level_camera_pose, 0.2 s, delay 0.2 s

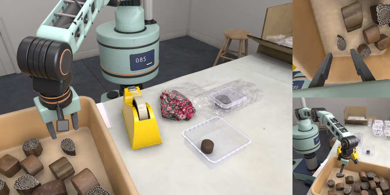R -220 392 415, -13 98 17, -81 0 -59, 46. Camera 473, -1 57 82, 100 1 0
R445598354487598517419500441046

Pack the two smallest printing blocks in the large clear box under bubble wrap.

R444608356487598517419500441046
